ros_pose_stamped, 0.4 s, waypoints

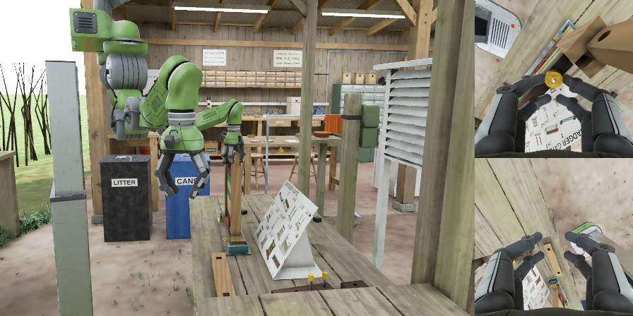R 139 -676 1137, 1 0 -100, -85 53 -1, 34, tips 19 -25 147, 18 25 147, -18 24 146, -18 -25 147. L 581 96 1027, 0 0 -100, 91 42 0, 23, tips 18 19 146, 18 -20 146, -18 -11 143, -18 11 143. Base. Camera -75 -1495 1364, 38 91 -18, 92 -39 1
right_pose: {position: {x: 0.1395, y: -0.6764, z: 1.1374}, orientation: {x: -0.484, y: 0.875, z: 0.000, w: 0.005}}
right_gripper: {position: 0.0343}
right_thumb: {thumb_x: 0.0188, thumb_y: -0.0252, thumb_z: 0.1466}
right_index: {index_x: 0.0184, index_y: 0.0250, index_z: 0.1467}
right_middle: {middle_x: -0.0184, middle_y: 0.0244, middle_z: 0.1463}
right_ring: {ring_x: -0.0184, ring_y: -0.0248, ring_z: 0.1467}
left_pose: {position: {x: 0.5811, y: 0.0964, z: 1.0274}, orientation: {x: 0.540, y: 0.842, z: 0.001, w: 0.002}}
left_gripper: {position: 0.0228}
left_thumb: {thumb_x: 0.0182, thumb_y: 0.0188, thumb_z: 0.1460}
left_index: {index_x: 0.0184, index_y: -0.0201, index_z: 0.1462}
left_middle: {middle_x: -0.0184, middle_y: -0.0113, middle_z: 0.1433}
left_ring: {ring_x: -0.0184, ring_y: 0.0114, ring_z: 0.1434}
base: {forward: 0.0000, left: 0.0000, turn_left: 0.000}

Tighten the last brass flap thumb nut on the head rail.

right_pose: {position: {x: 0.1396, y: -0.6764, z: 1.1374}, orientation: {x: -0.484, y: 0.875, z: 0.000, w: 0.006}}
right_index: {index_x: 0.0184, index_y: 0.0255, index_z: 0.1465}
right_middle: {middle_x: -0.0184, middle_y: 0.0247, middle_z: 0.1464}
right_ring: {ring_x: -0.0184, ring_y: -0.0243, ring_z: 0.1468}
left_pose: {position: {x: 0.5697, y: 0.0946, z: 1.0281}, orientation: {x: 0.789, y: 0.614, z: -0.001, w: 0.001}}
left_gripper: {position: 0.0059}
left_thumb: {thumb_x: 0.0183, thumb_y: 0.0057, thumb_z: 0.1416}
left_index: {index_x: 0.0184, index_y: -0.0019, index_z: 0.1397}
left_middle: {middle_x: -0.0184, middle_y: -0.0026, middle_z: 0.1407}
left_ring: {ring_x: -0.0184, ring_y: 0.0021, ring_z: 0.1408}
